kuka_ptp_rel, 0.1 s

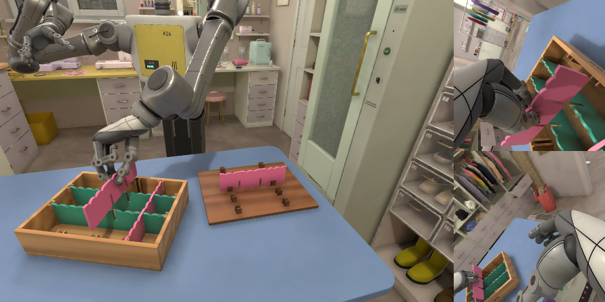R joints 31 69 9 143 -116 85 -52, 489 -213 345, 50 75 -42, 76 -62 -20, 104, tips 9 -10 133, 25 112 135, 7 113 135, -11 113 131. L joints 105 41 -143 74 43 29 32, 813 139 132, 46 -4 -89, -1 100 -5, 1, tips 17 -41 134, 25 -58 136, 7 -58 135, -11 -46 60. Torso joints 719. Base. Camera 1222 444 454, -87 -12 -49, -14 99 1

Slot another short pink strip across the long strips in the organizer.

L: PTP_REL {A1 -0.71, A2 -0.03, A3 0.59, A4 -0.52, A5 -0.68, A6 -0.14, A7 0.26}
L: GRIP(0.0)
